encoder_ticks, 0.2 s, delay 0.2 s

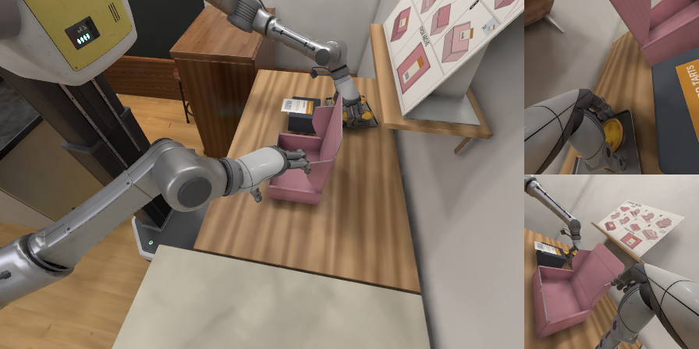R joints 19 49 -36 125 39 -44 14, 581 -153 1037, 27 27 -93, 65 66 38, 104, tips 9 -10 133, 25 113 135, 6 113 135, -12 113 131. L joints 35 39 -37 69 67 -45 -37, 731 327 848, 13 7 -99, -66 75 -3, 75, tips 11 -5 134, 25 -97 136, 7 -96 135, -11 -98 132. Torso joints 874. Base. Camera 642 -453 1478, -18 56 -81, 96 27 -3
2259,2605,1641,3474,2491,1548,2212,104,9,-10,133,25,113,135,6,113,135,-12,113,131,2447,2494,1622,2829,2815,1539,1625,75,11,-5,134,25,-97,136,7,-96,135,-11,-98,132,874,0,0,2048

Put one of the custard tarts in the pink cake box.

2259,2605,1641,3474,2490,1548,2212,104,9,-10,133,25,112,135,6,113,135,-12,113,131,2446,2494,1622,2830,2816,1539,1625,63,12,-11,134,25,-92,136,7,-91,135,-11,-94,132,874,0,0,2048
